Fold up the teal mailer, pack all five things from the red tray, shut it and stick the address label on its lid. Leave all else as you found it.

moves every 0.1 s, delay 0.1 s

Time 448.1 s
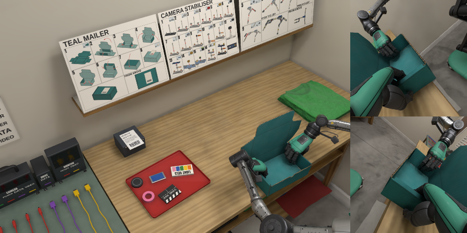C542 R637788500499600500412499453008t516541623i521564625m504564625r487565621l473564609e730732477 L584786468501600501412501452016t516454621i521423625m504423625r488424621l473426609e577734379

L493504496
L493504496t502486493i499517497r500506499
Rl499500500 L493504497
Lt502488494
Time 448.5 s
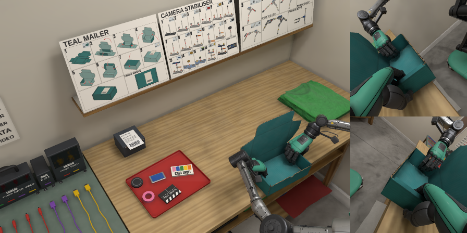C542 R637788500499600500412499452008t516541623i521564625m504565625r487566621l473565609e730732477 L583786468501600501412501452015t516453620i521424625m504423625r488424621l473426609e577734379

hold
Rl500499500
hold
hold
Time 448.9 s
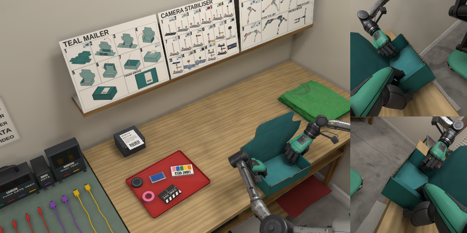C542 R637788500499600500412499452009t516541623i521565625m504565625r487566621l472565609e730732477 L583786468501600501412501452015t516453620i521424625m504424624r488424621l473426609e577734379

L494504497
L493504497
hold
L493504497
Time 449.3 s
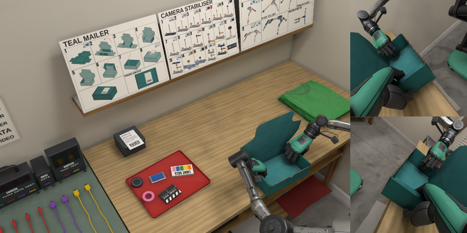C542 R637788500499600499412499452009t516541623i521565625m504565626r487566621l472565609e730732477 L583786468501600501412501452014t516453620i521424625m504424624r488424621l473426609e577734379

L492504496t501489495
hold
Lt501491495
Lr500506499
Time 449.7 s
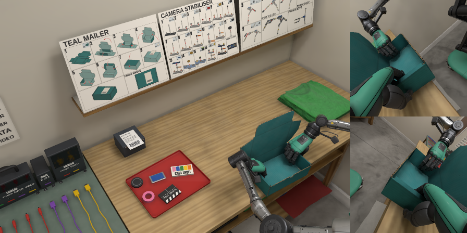C542 R637788500499600499412499452009t516541623i521565626m504566626r487566621l472565609e730732477 L582786468501600501412501452013t516452620i521424625m504424624r488425621l473426609e577734378

Lt501492496
hold
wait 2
L493504497
hold
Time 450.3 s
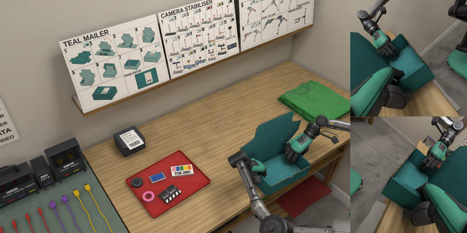C542 R637788500499600499412499452009t516541623i521565626m504566626r487566621l472565609e730732477 L582786468501600501412501452012t516452620i521425625m504424624r488425621l473426609e577734378

Lt501493497
L492504497
L492504496
hold
